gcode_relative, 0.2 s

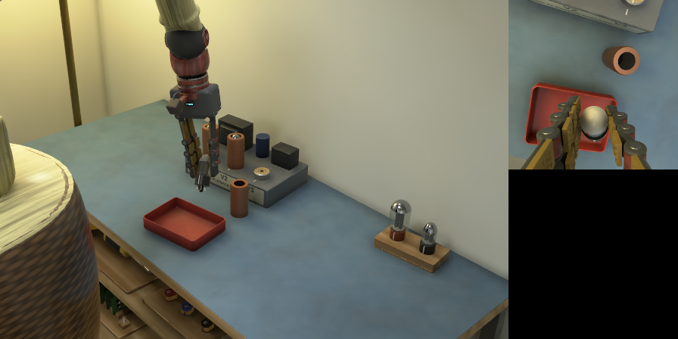R 595 8 937, 1 -13 -99, 21 -97 13, 28. Camera -420 -801 1658, 72 49 -49, 56 -83 1

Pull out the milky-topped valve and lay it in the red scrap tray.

G91 G1 X-28.1 Y7.5 Z-19.7 A0.5 B11.7 C-2.1 S16.6
